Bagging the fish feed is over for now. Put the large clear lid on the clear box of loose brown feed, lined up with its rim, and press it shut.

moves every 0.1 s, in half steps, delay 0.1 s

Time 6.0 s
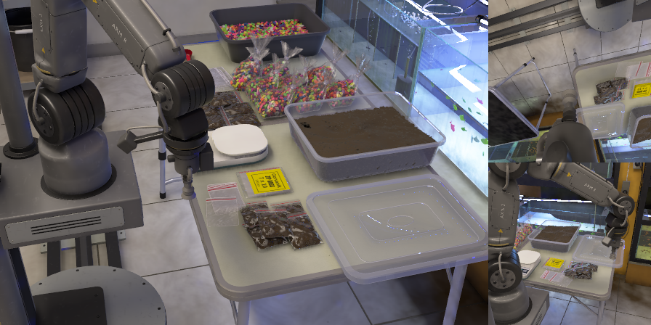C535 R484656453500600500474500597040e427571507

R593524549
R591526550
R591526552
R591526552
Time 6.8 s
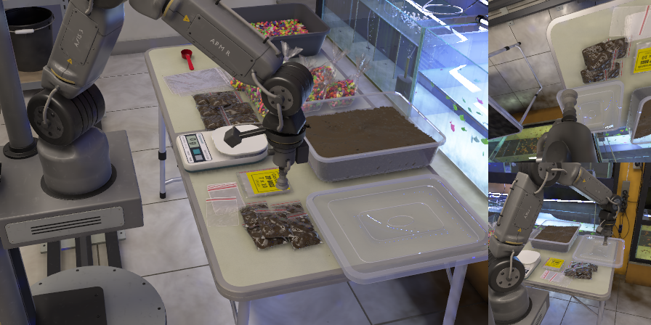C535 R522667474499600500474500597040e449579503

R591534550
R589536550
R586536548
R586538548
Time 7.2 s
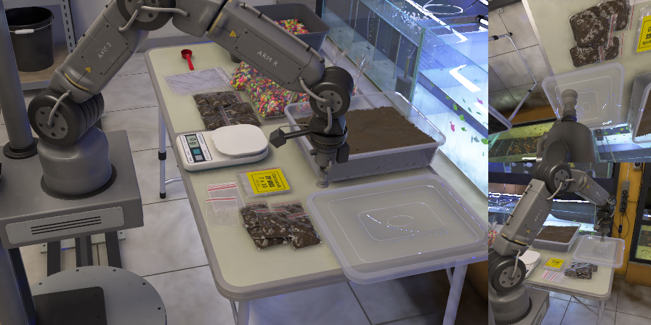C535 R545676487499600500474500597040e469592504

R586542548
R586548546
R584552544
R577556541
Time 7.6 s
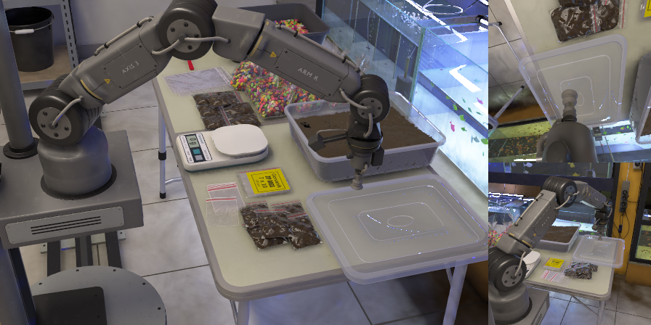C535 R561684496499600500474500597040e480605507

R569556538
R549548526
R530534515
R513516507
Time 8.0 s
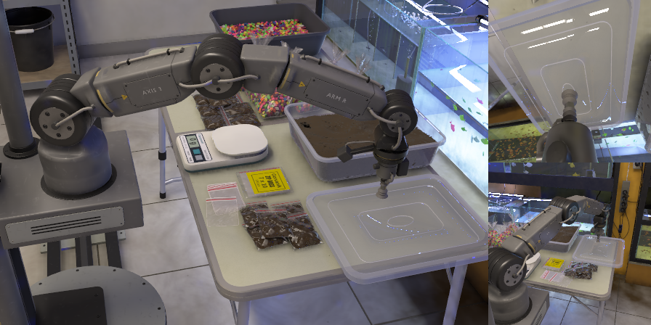C535 R576696504499600500474500597040e491626510

hold
hold
hold
hold
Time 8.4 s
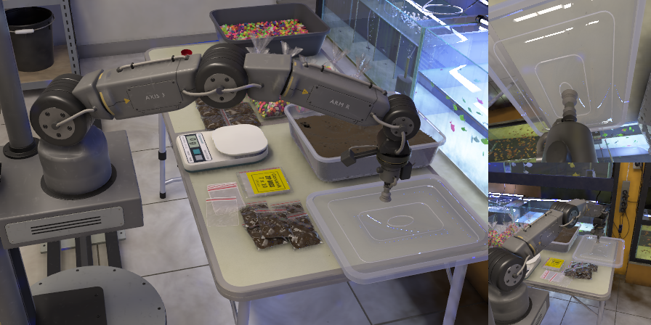C535 R577698505500600500474500597040e492629511

R500518496500500500460
R499538494
R499552494
R499556494
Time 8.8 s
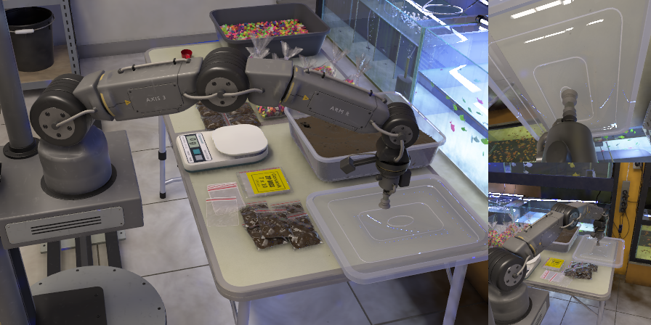C535 R577705504500600500474500597000e493633510

R500548496
R500532498
R500516500
hold
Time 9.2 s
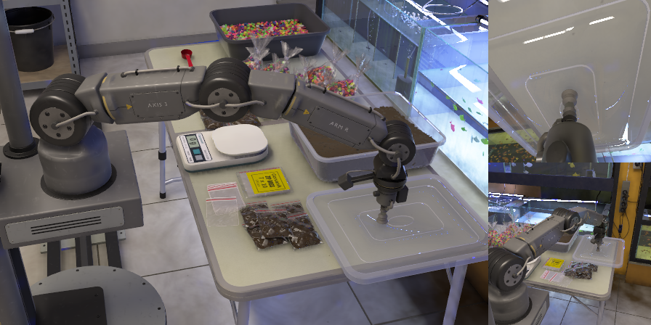C535 R577712503500600500474500597000e494636510

hold
R500498500
R500486500
R500456500
R500428500
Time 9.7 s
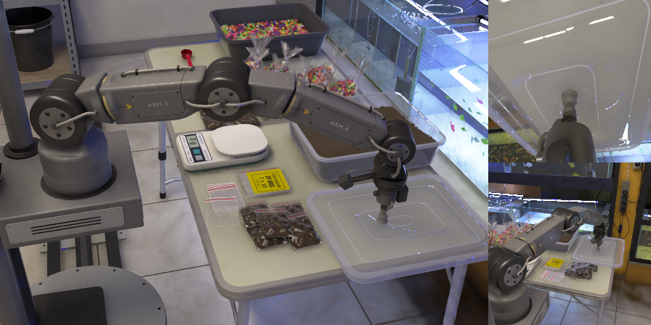C535 R577710503500600500474500597000e494634510

R500410500
R500406500
R500424500
R500450500
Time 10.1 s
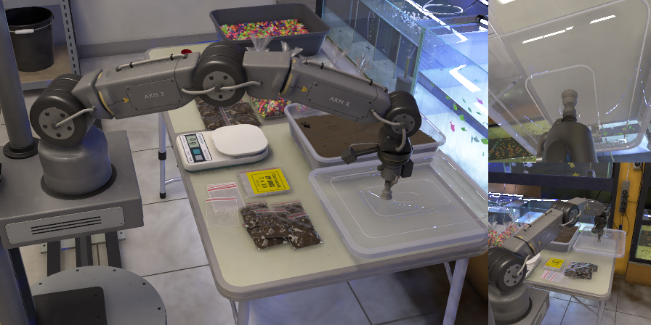C535 R577693503500600500474500597000e492627510

R500478500
R500492500
hold
hold
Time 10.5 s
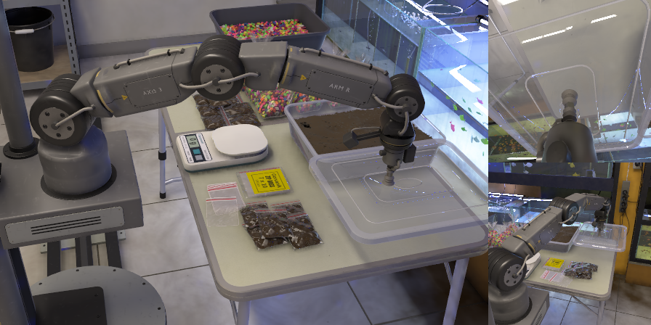C535 R577686503500600500474500597000e491625510

R498496516
R496492537
R492490565
R488490588
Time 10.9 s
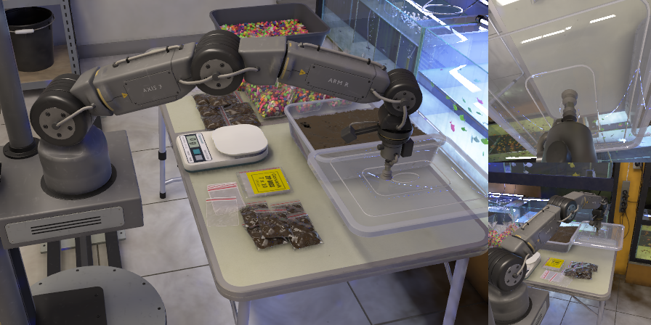C535 R576685511500600500474500597000e490622514

R486490602
R486492604
R486494604
R487494606
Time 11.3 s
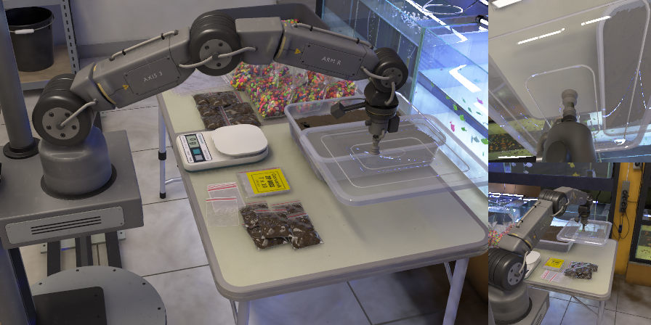C535 R573683534500600500474500597000e488617525

R487496606
R487496606
R487498606
R487498606502500498500
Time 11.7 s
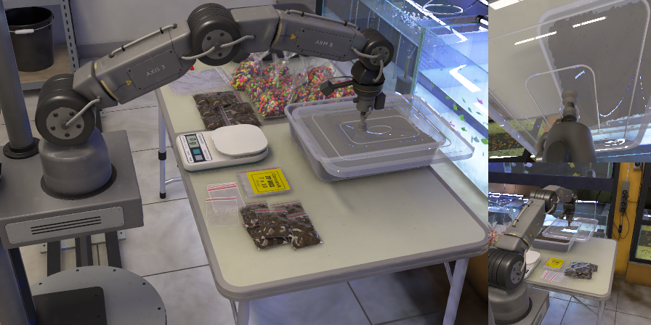C535 R570683557500600500474500597000e487618536

R486498604
R487500596
R490500572
R493500543
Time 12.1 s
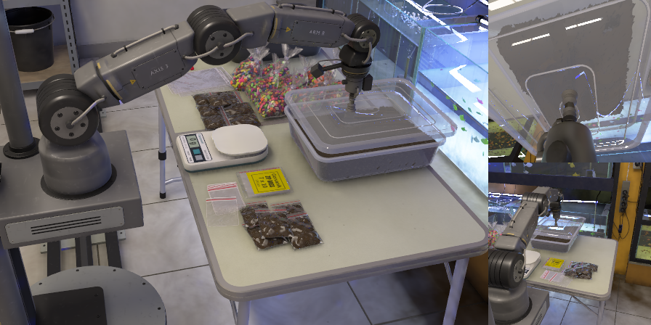C535 R568682576501600500474500597000e486622544

R498498520
R499500508
R500498502
hold
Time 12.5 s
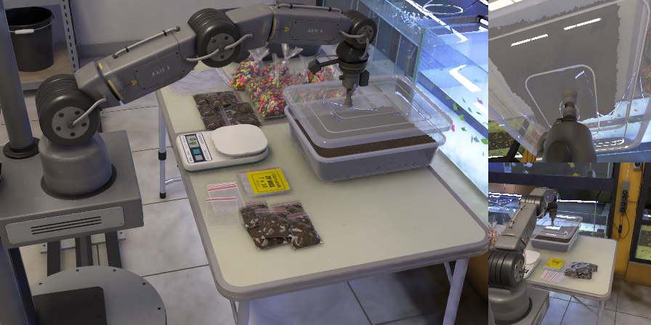C535 R567682580501600501474500597000e486625547

hold
R500500500
R500502500
R500512500
R500522500498500500500
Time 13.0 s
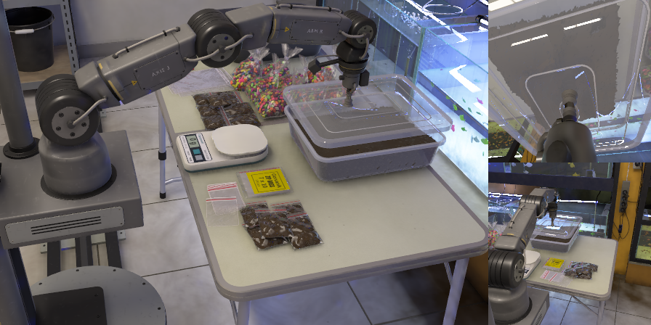C535 R567683581501600501474500597000e486625547

R502530500
R500532500
R500528498
R500518500
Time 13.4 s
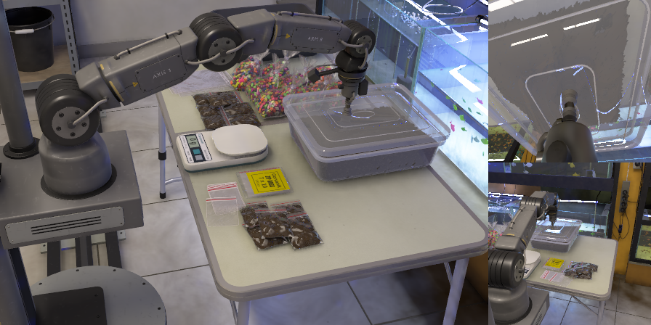C535 R567690580500600500474500597000e487628548

R500516500
R500518500
R500522500
R500526500
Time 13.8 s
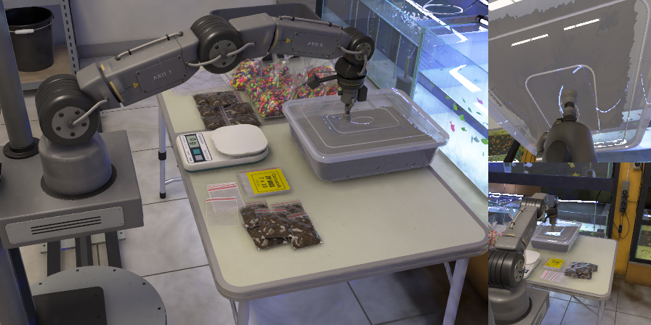C535 R567694580500600500474500597000e487629548

R500528500
R500540500
R500546500
R500548500
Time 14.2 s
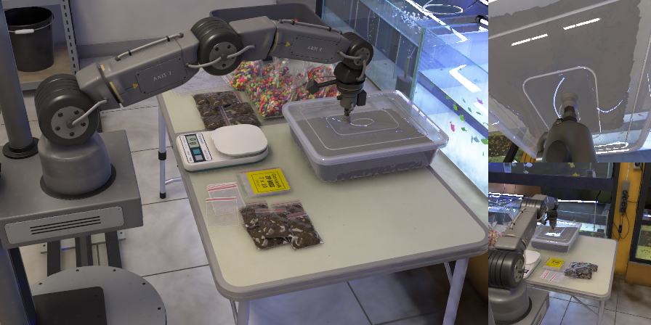C535 R567696580502600500474500597000e488630548

R500546500
R500544498
R500526500
R500508500
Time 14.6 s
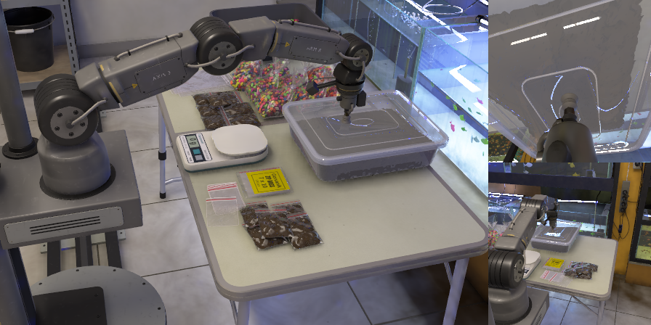C535 R567697581502600500474500597000e488630548

R500498500
R500494500
R500494500
R500494500
hold
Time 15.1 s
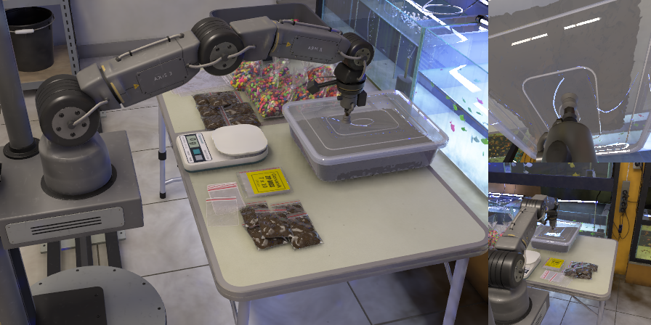C535 R567696580501600500474500597000e488630548

hold
R500496500500500500530
R500498500
R500500500
R500498500
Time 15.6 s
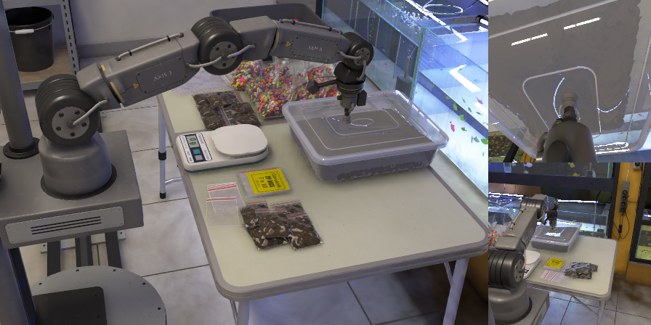C535 R567696581501600500474500597040e488630548

R498498498
R498490498
R496476498
R494458499
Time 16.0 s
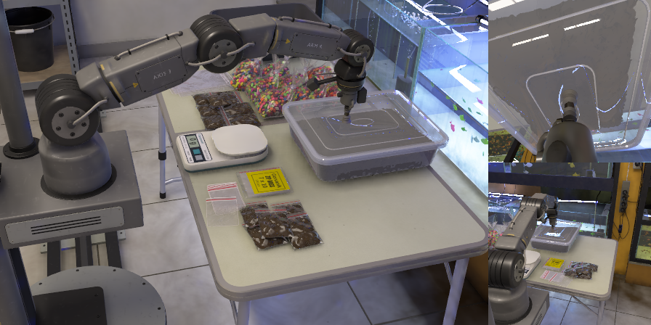C535 R567693580501600500474500597040e487629548

R481434492
R468418488
R451414482e460404473
R439422477
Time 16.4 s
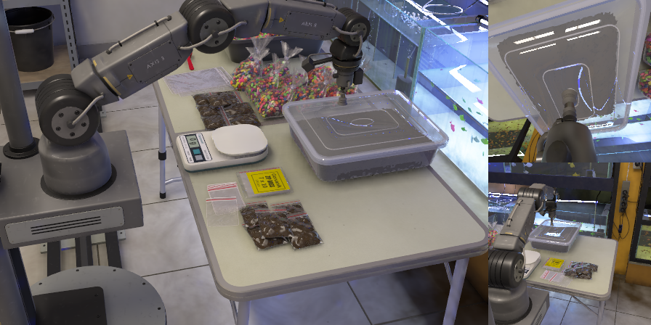C535 R562678578501600500474500597040e483617546

R430434472500500502500
R430448472
R445464478
R464478486
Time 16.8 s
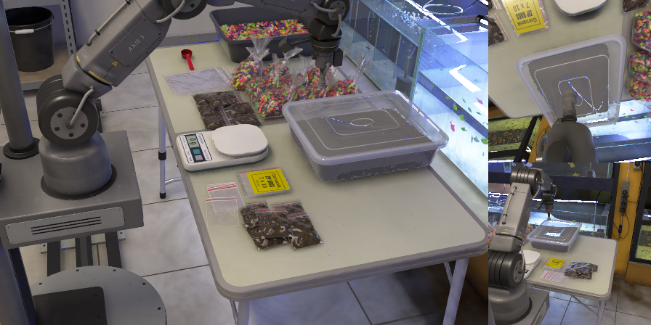C535 R546664572501600500474500597040e468593538

R485492492
R496498497
hold
hold
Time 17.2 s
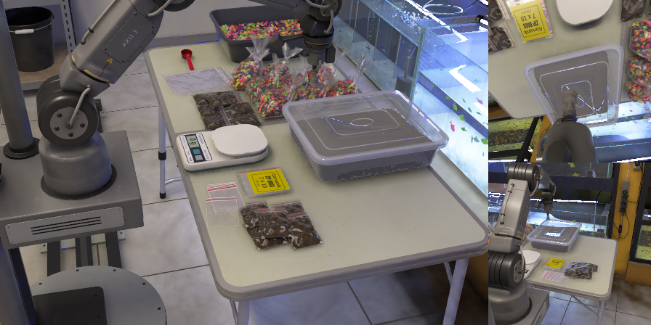C535 R544663571500600500474500597040e466591537

hold
hold
hold
hold
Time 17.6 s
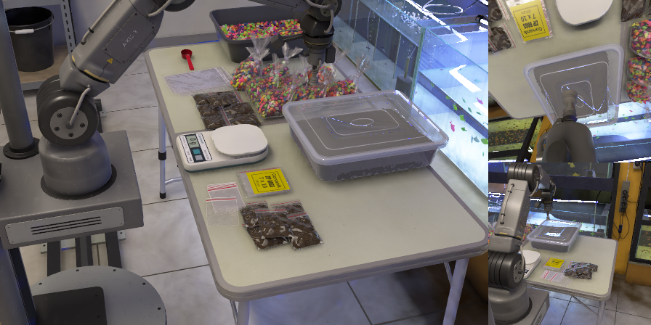C535 R544663571500600500474500597040e466591537

hold
hold
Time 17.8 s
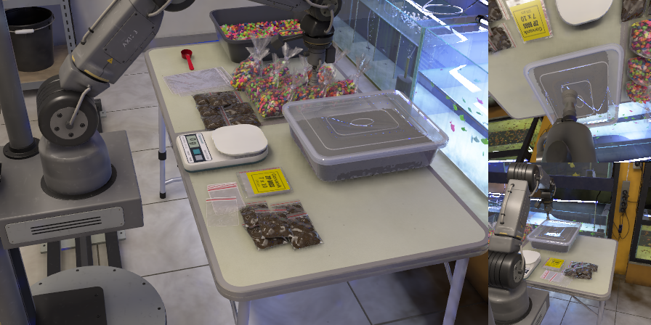C535 R544663571500600500474500597040e466591537

hold
hold
hold
hold
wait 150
done
